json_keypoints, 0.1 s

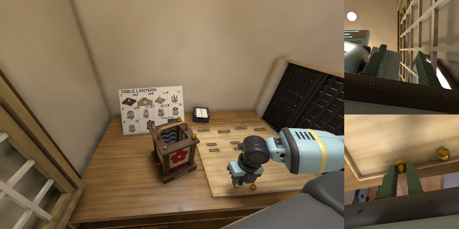R 288 -375 911, -1 -1 -100, -21 -98 1, 17. L 118 266 1051, 48 5 88, 4 100 -7, 52. Base. Camera 103 -27 1455, 78 -25 -57, -30 -95 0
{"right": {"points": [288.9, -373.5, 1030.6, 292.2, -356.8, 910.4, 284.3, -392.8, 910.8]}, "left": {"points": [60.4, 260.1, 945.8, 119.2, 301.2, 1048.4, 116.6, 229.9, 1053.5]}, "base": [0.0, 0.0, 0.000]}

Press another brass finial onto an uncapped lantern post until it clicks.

{"right": {"points": [304.6, -347.0, 1063.6, 306.3, -338.3, 943.5, 301.6, -358.3, 943.7]}, "left": {"points": [60.7, 260.4, 945.6, 119.7, 301.6, 1048.1, 117.0, 230.2, 1053.3]}}
